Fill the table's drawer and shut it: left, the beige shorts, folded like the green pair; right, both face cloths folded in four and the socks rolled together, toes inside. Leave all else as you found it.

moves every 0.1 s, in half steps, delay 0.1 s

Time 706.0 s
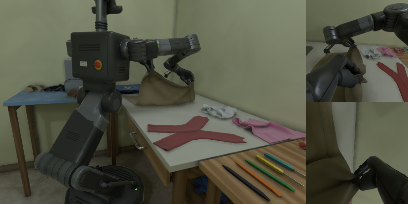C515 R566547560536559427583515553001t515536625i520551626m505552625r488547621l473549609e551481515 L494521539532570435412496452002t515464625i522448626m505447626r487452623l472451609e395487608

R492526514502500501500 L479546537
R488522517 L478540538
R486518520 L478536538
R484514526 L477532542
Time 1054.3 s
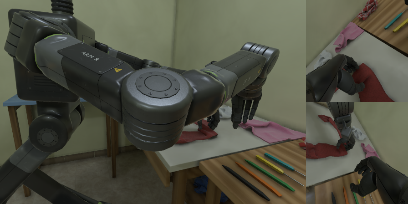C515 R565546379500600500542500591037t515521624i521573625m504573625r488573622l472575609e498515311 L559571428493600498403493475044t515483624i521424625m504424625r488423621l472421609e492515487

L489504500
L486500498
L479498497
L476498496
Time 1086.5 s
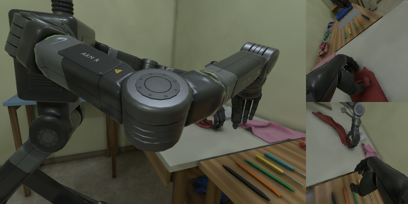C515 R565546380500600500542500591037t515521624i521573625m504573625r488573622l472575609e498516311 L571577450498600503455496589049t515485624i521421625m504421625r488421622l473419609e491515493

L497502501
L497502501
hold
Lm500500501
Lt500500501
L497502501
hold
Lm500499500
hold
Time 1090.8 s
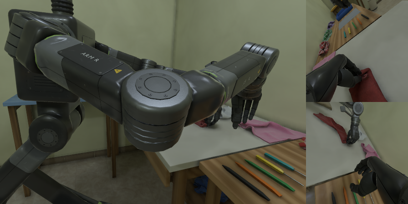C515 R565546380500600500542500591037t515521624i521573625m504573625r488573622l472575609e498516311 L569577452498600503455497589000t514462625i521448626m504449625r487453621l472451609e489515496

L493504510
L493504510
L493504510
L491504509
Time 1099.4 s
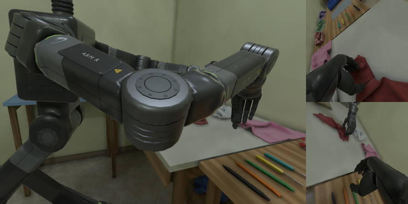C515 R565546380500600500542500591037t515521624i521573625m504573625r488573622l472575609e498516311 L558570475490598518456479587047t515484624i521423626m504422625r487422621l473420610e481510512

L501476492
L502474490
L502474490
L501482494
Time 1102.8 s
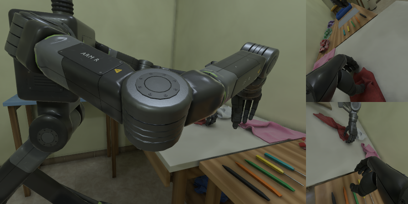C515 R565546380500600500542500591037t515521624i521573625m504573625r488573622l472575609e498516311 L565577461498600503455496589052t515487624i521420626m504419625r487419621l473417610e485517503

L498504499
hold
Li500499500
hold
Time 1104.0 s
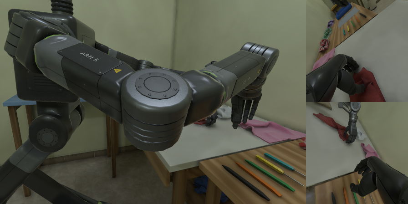C515 R565546380500600500542500591037t515521624i521573625m504573625r488573622l472575609e498516311 L565577460498600503455496589052t515487625i521419625m504420625r487420621l473417610e485517503

Lt500495500i500505500m500505500r500505500l500503500
Lt500496500i500505500m500505500r500505500l500503500
Lt500496500i500505500r500505500l500503500
Lt500496500i500505500m500505500r500505500l500503500
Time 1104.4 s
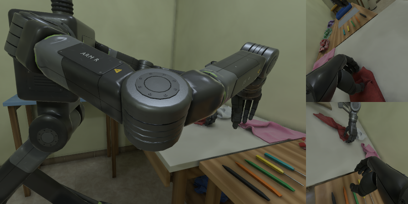C515 R565546380500600500542500591037t515521624i521573625m504573625r488573622l472575609e498516311 L565577461498600503455496589042t515483624i521425625m504427625r487427621l473422610e485517503

Lt500495500i500505500m500504500r500505500l500503500
Li500505500m500504500r500505500l500503500
Lt500495500i500505500m500504500r500505500l500503500
Lt500495500i500505500m500504500r500505500l500504500
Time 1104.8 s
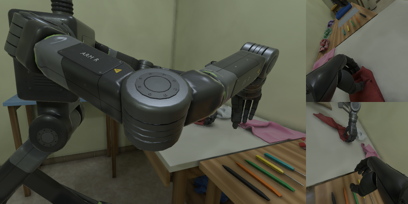C515 R565546380500600500542500591037t515521624i521573625m504573625r488573622l472575609e498516311 L565577461498600503455496589034t515480624i521431625m504432625r487433621l472426610e485517503

Lt500495500i500505500m500504500r500505500l500504500
Lt500494500i500505500m500504500r500505500l500504500
Lt500494500i500505500m500504500r500505500l500505500
Lt501494500i500506500m500505500r500505500l500505500
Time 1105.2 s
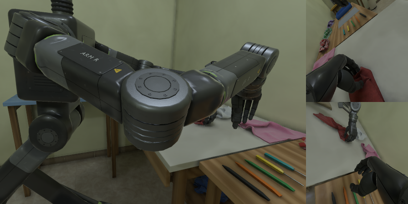C515 R565546380500600500542500591037t515521624i521573625m504573625r488573622l472575609e498516311 L565577461498600504455496589024t514476625i521437626m504437625r487439622l472431610e485517503

Lt501493500i500506500m500505500r500505500l500506500
Lt501493500i500506500m500505500r500505500l500506500
Lt500493500i500506500m500505500r500505500l500506500
Lt500492499i500506499m500505500r500505500l500506500
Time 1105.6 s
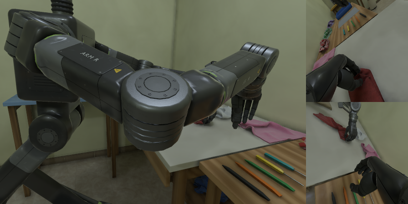C515 R565546380500600500542500591037t515521624i521573625m504573625r488573622l472575609e498516311 L565577461498600504455496589011t515470625i521445626m504443625r487446622l472438610e485517503

L496502498t501492499i500507499m500505500r500505500l500506500
Lt501492499i500506499m500505500r500505500l500506499
L497502503t501498500m500505500l501506499
L496502505t501496499i500502499l501506500
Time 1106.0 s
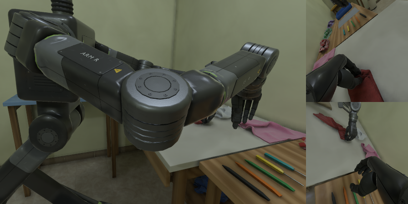C515 R565546380500600500542500591037t515521624i521573625m504573625r488573622l472575609e498516311 L565577460498600503455496589003t514467625i521449626m504448626r487452622l472446609e485517503

L493502506t501488497i499506498m500503498
L492504507t502477492i499512495m500505496
L493504510t504467486i498518492m501509495
L494502508t505464483i497520491m501511494
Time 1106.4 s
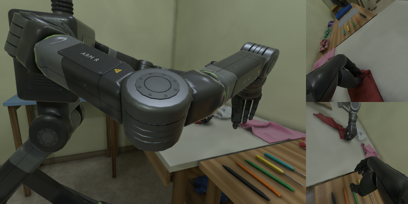C515 R565546380500600500542500591037t515521624i521573625m504573625r488573622l472575609e498516311 L565577461498600503455496589001t514465625i522450626m503448626r487453622l473451609e484517504

L494502508
L492502507
L492504507t505464483m502512494
L494504508
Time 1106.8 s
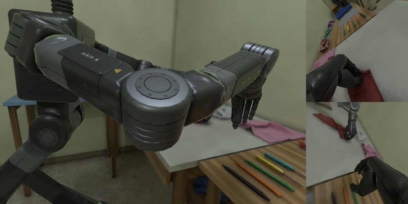C515 R565546380500600500542500591037t515521624i521573625m504573625r488573622l472575609e498516311 L564577463498600503455496589001t514465625i522450625m503448626r487453622l473451609e483517505

L494502508
L494502508
L492504507
L492504507
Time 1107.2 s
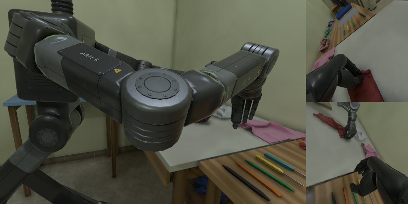C515 R565546380500600500542500591037t515521624i521573625m504573625r488573622l472575609e498516311 L564577464498600503455496589001t514465625i522451625m503448626r487453622l473451609e483517506

L494502508
L494502508
L494504508
L492504507
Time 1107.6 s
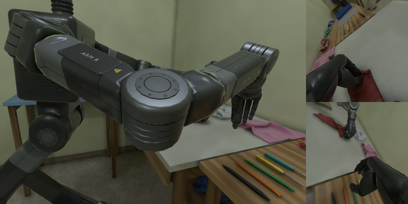C515 R565546380500600500542500591037t515521624i521573625m504573625r488573622l472575609e498516311 L563577465498600503455496589000t514465625i522451625m503448626r487453622l473451609e482517507

hold
L496502505
L497504503
hold
hold
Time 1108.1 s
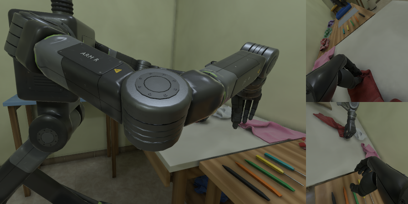C515 R565546380500600500542500591037t515521624i521573625m504573625r488573622l472575609e498516311 L563577466498600503455496589000t514465625i522451625m503448626r487453622l473451609e482517508

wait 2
L499496497
L501492494
L503490488
L504488486
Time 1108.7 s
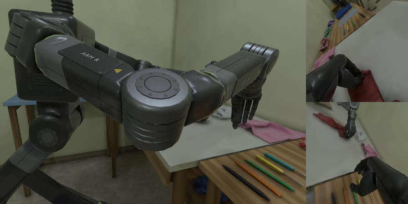C515 R565546380500600500542500591037t515521624i521573625m504573625r488573622l472575609e498516311 L563577465498600503455496589001t514465625i522451625m503448626r487453622l473451609e482517507

L505488485
L505490485
L506492481498500499500
L509494480
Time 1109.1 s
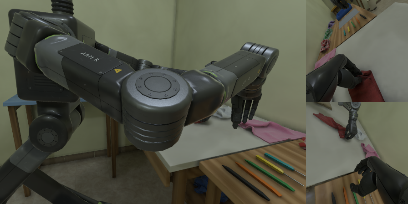C515 R565546380500600500542500591037t515521624i521573625m504573625r488573622l472575609e498516311 L564575462498600503455496589001t514465625i522451625m503448626r487453622l473451609e483517505

L512494475497500497500
L512494475497500497500
L507496479496500498500
L505494485496500498500
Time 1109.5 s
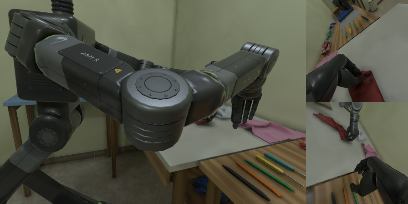C515 R565546380500600500542500591037t515521624i521573625m504573625r488573622l472575609e498516311 L567574457499600501455499589001t514465625i522451625m503448626r487453622l473451609e485517502

L501490494495500498500
L497486503493500497500
L494482508492500494500
L494478508492500494500
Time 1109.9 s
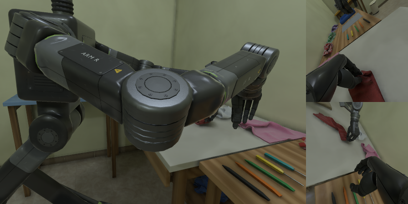C515 R565546380500600500542500591037t515521624i521573625m504573625r488573622l472575609e498516311 L568572456501600497455503589001t514465625i522451625m503448626r487453622l473451609e485517502

L493474510491500496500
L492474512491500496500
L492474512491500496500
L492476512491500496500
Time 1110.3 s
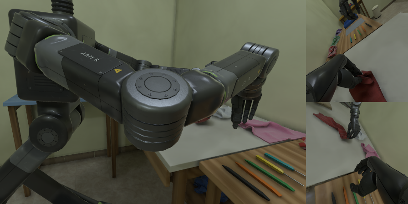C515 R565546380500600500542500591037t515521624i521573625m504573625r488573622l472575609e498516311 L567567457505599491455510589001t514465625i522451625m503448626r487453622l473451609e483517506

L492478514487500494500
L491482516485500493500
L488482517485500493500
L487482518485500493500
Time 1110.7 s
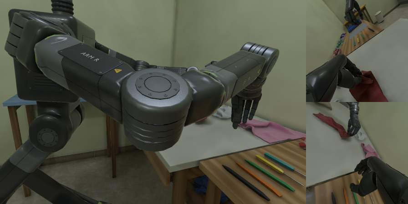C515 R565546380500600500542500591037t515521624i521573625m504573625r488573622l472575609e498516311 L565563460509598482456520587001t514465625i522451625m503448626r487453622l473451609e479519510

L488482521484500493500e479506521
L487484523484500493500
L487486523485500493500
L487486523485500493500
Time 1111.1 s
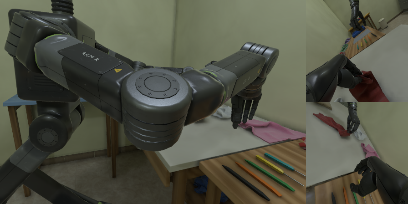C515 R565546380500600500542500591037t515521624i521573625m504573625r488573622l472575609e498515311 L563560464514595472457532585000t514465625i522451625m503448626r487453622l473451609e474520515

L489490515
L495494506496500498500
hold
hold
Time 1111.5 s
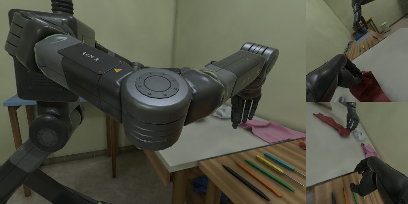C515 R565546380500600500542500591037t515521624i521573625m504573625r488573622l472575609e498516311 L562559467517593466458537583000t514465625i522451625m503448626r487453622l473451609e471522517

L493500506495500496500
L489500515488500492500
L487500523484500493500
L488500521484500493500
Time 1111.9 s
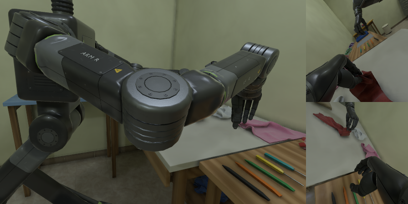C515 R565546380500600500542500591037t515521624i521573625m504573625r488573622l472575609e498516311 L561559468520590462459543581000t514465625i522450625m503448626r487453622l473451609e469524518

L489502519485500493500
L488502517486500492500
L489502519484500491500
L489504519484500493500
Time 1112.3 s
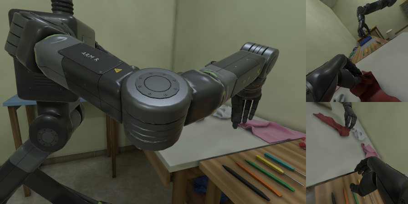C515 R565546380500600500542500591037t515521624i521573625m504573625r488573622l472575609e498516311 L559559472525584452462554575000t514465625i522450625m503448626r487453622l473451609e465528519

L490508517485500493500
L488512517485502493500
L488516517485500493500
L490518517485500493500
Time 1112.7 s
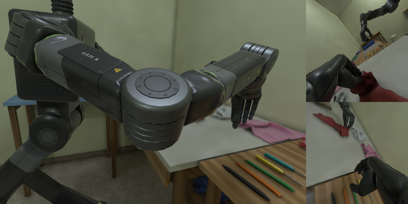C515 R565546380500600500542500591037t515521624i521573625m504573625r488573622l472575609e498516311 L558561476529577443466563569000t514465625i522450625m503448626r487453622l473451609e462532519

L492520514486500492500
L492520512486500492500
L493516506491500496500
L494514504495500498500
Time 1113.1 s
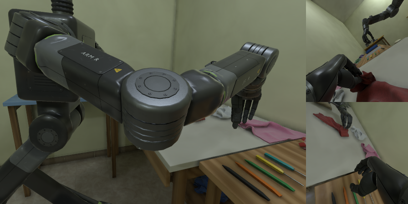C515 R565546380500600500542500591037t515521624i521573625m504573625r488573622l472575609e498516311 L556566478533570436469572562000t514464625i522450625m503448626r487453622l473451609e461536516

L497512503496500498500
L497514503496500498500
L497512501
L497512501498500499500
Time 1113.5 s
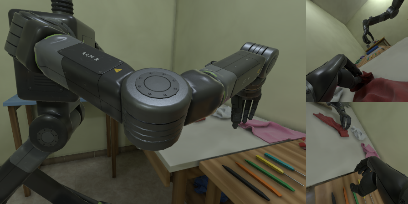C515 R565546380500600500542500591037t515521624i521573625m504573625r488573622l472575609e498515311 L556569479533567434470574560000t514464625i522450625m503448626r487453622l473451609e462538514

L497510501496500498500
L497508501
L498506499499500497500
hold
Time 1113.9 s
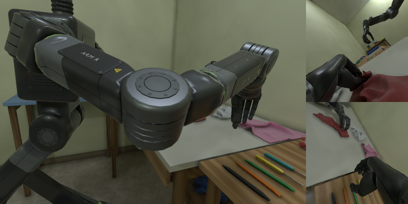C515 R565546380500600500542500591037t515521624i521573625m504573625r488573622l472575609e498516311 L556571479534566433470575559000t514464625i522450625m503448626r487453622l473451609e463539512

hold
hold
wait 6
L501496494502500501500
L502496490503500503500e505492504
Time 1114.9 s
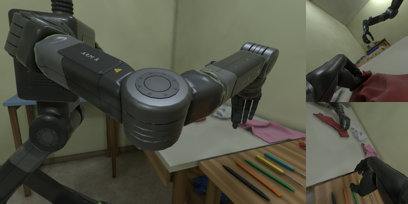C515 R565546380500600500542500591037t515521624i521573625m504573625r488573622l472575609e498516311 L556571479534566433471575559000t514464625i522450625m503448626r487453622l473451609e463539512

L504496486505500504500
L504498486505500502500
L504498486505500502500
L504498486505500502500
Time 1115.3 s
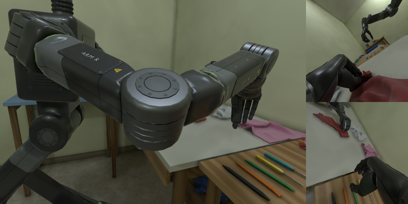C515 R565546380500600500542500591037t515521624i521573625m504573625r488573622l472575609e498516311 L557571477533569435469572562000t514464625i522450625m503448626r487453622l473451609e463538513

L504496486505500502500
L504496486505500502500
hold
L499498497
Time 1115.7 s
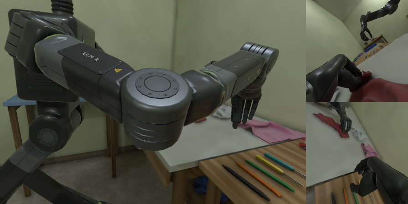C515 R565546380500600500542500591037t515521624i521573625m504573625r488573622l472575609e498516311 L558571474531572438468569564000t514464625i522450625m503448626r487453622l473451609e464538513

hold
hold
L498498499509500504500t504469486i497515493m501508495r500497500l499497500
L497498501520500509500t502489495i499498500m500494499r499486502l498490502
L499494502525500512500t501513500i499478501m501480500r499475502l497474501
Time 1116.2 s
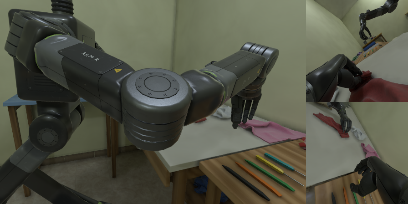C515 R565546380500600500542500591037t515521624i521573625m504573625r488573622l472575609e498516311 L558572474530575441466566567000t515464625i525451625m503447626r487451622l472449610e464537513

L497496503526500514500t500524500i498472500m501477500r499472500l501475500
L497494501526500514500t500526501i499475499m501483499r501481498l501482499
L497496503527500512500t500514500i498487499m500489499r501490498l502491499
L497494501527500512500t500504500l501494499
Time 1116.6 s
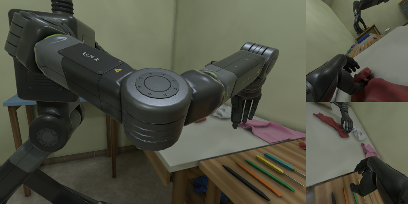C515 R565546380500600500542500591037t515521624i521573625m504573625r488573622l472575609e498516311 L558572475521587456460548578048t515486625i522422626m504424625r487421622l472422610e465532517

L497494503531500514500m500497500
L497494501532500517500e521458507
L497494501532500517500
L497492501531500514500
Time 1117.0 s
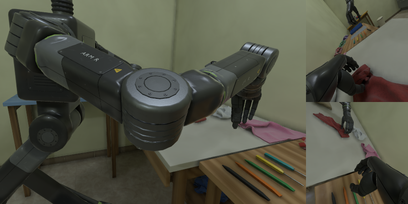C515 R565546380500600500542500591037t515521624i521573625m504573625r488573622l472575609e498516311 L557572477511597477456526586053t515487625i520420625m504419625r487419622l473417609e467525519

L497492501531500514500
L497492501531500514500
L497490501530500516500
L496488498530502516500
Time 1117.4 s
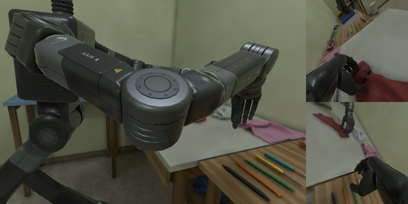C515 R565546380500600500542500591037t515521624i521573625m504573625r488573622l472575609e498516311 L556571478500600499455501589053t515487625i520420625m504419625r487419622l473417609e472518519

L498484499529500513500
L499480497522500510500
L500478496513500506500
L501474492507500503500
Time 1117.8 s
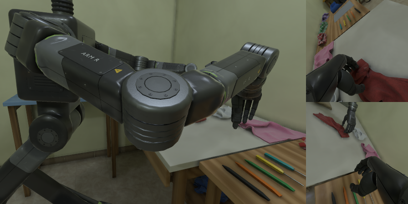C515 R565546380500600500542500591037t515521624i521573625m504573625r488573622l472575609e498516311 L556568478491598516456482588053t515487625i520420625m504419625r487419622l473417609e478512515

L502472490505500502500
L503476488505500502500e514478489
L504482486505500502500
L506486483
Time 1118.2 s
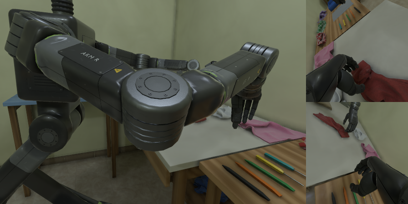C515 R565546380500600500542500591037t515521624i521573625m504573625r488573622l472575609e498516311 L557563477490597520456477587053t515487625i520420625m504419625r487419622l473417609e480508513

L506492481
L509494480
L512496475
L514496469
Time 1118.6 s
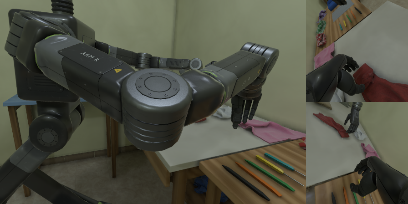C515 R565546380500600500542500591037t515521624i521573625m504573625r488573622l472575609e498516311 L559562473489597521456476587053t515487625i520420625m504419625r487419622l473417609e483507510

L512496468
L507496479
hold
hold
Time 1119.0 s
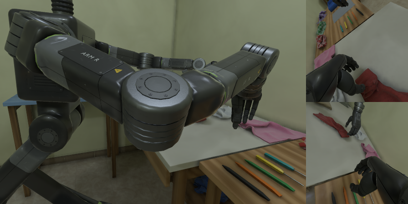C515 R565546380500600500542500591037t515521624i521573625m504573625r488573622l472575609e498516311 L562562467489597521456476587053t515487625i520420625m504419625r487419622l473417609e486507505

hold
hold
L503514499495494498500t500496500i501503500m500503500r500503500l500502500
L509528500492488494500t500494500i501505500m500505500r500505500l500504500
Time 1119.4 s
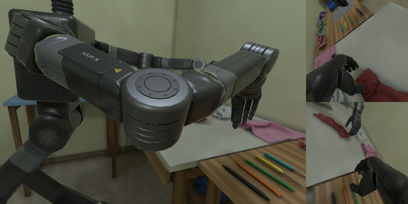C515 R565546380500600500542500591037t515521624i521573625m504573625r488573622l472575609e498516311 L562562467489597521456476587053t515487625i520420625m504420625r487419622l473417609e486507506

L509534500490484493500i500505500m500505500r500505500l500504500
L509530500488484492500t500495500i500505500m500505500r500505500l500504500
L504528500488484492500t500496499i500503500m500501500l500504500
L503524499491486491500t501486497i500507499m500503499
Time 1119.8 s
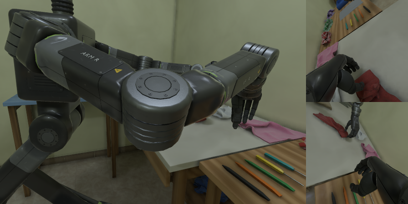C515 R565546380500600500542500591037t515521624i521573625m504573625r488573622l472575609e498516311 L564569467492599512446485583040t515480625i521426626m504426625r487425622l472423609e484511507

L500520500494492495500t500498500i500502500m500501500
L497518501t500492499i500505499m500504500
L498516499t499506501i500498500m500500501
L498514499
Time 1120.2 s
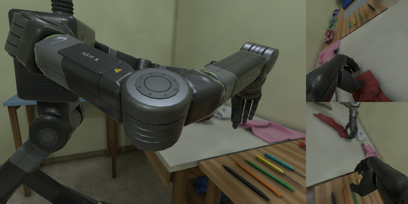C515 R565546380500600500542500591037t515521624i521573625m504573625r488573622l472575609e498516311 L564574467494600508441490580028t515472623i521431625m504429625r487426622l472425609e482515508

L497512501
L497508501
L498504499
hold
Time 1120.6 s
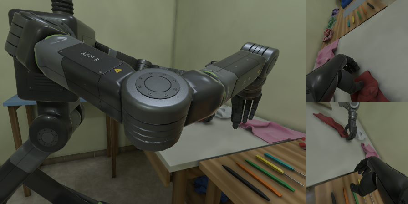C515 R565546380500600500542500591037t515521624i521573625m504573625r488573622l472575609e498516311 L564576467494599508441490580035t515478624i521428625m504427626r487426622l472425609e482516507

Lt501501500
hold
Lt501501501
L497500501
Lt500501501
hold
Lt500502500
hold
L497502501
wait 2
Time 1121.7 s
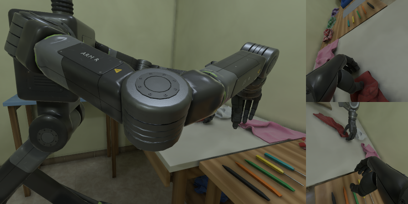C515 R565546380500600500542500591037t515521624i521573625m504573625r488573622l472575609e498516311 L564577467494599508441490580036t515479625i521428625m504427626r487426622l472425609e482517507

Lt501501500
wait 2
Lt500495500i500504501m500506500r500505500l500504500
hold
Lt500495500i500505500m500506500r500505500l500504500
Lt500495500i500507500m500506500r500505500l500505500
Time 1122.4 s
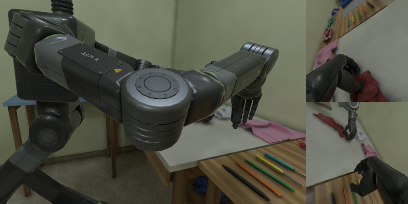C515 R565546380500600500542500591037t515521624i521573625m504573625r488573622l472575609e498516311 L564577467494599508441490580030t515477625i521432626m504433626r487431622l472428609e482517507

Lt500495500i500507500m500506500r500505500l500505500
Lt500494500i500506500m500506500r500506500l500505500
L498500499t500494499i500507499m500506499r500506500l500506500
Lt500493499i500507499m500506499r500506500l500506500
